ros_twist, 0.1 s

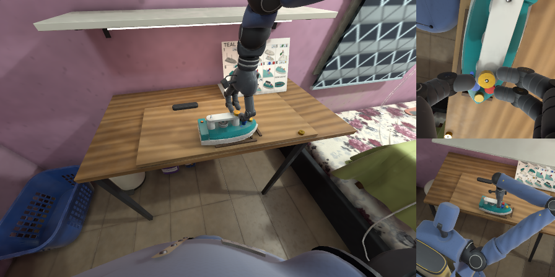R 581 -95 133, 0 1 -100, 91 41 1, 27, tips 0 -26 158, 15 24 160, -15 24 160. Base. Head 3 48. Camera 134 -1 479, 67 3 -74, 5 -100 0

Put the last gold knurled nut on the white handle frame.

twist: {linear: {x: 0.002, y: -0.030, z: 0.054}, angular: {x: -0.04, y: 0.00, z: 0.22}}
gripper: {position: 0.027}
thumb: {thumb_x: 0.000, thumb_y: 0.000, thumb_z: 0.000}
index: {index_x: 0.000, index_y: 0.000, index_z: 0.000}
middle: {middle_x: 0.000, middle_y: 0.000, middle_z: 0.000}
cmd_vel: {linear: {x: 0.000, y: 0.000}, angular: {z: 0.00}}
head: {pan: 0.00, tilt: 0.00}
